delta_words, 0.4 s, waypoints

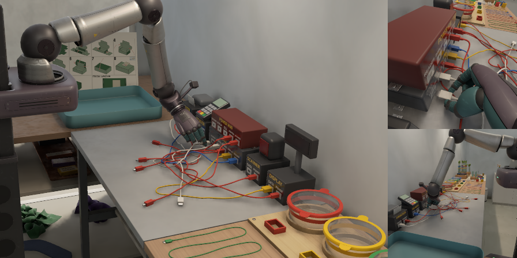R 61 768 1878, 47 87 17, 34 0 -94, 6, tips 14 32 125, 16 61 126, 6 45 63, -10 43 57, -22 42 51. Base. Camera 799, 1 36 93, 100 -4 0

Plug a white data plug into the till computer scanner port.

R right 10 away 3 tipright 1 close 6t504510497i502489497m500500500r500500500l501499500 B500500500
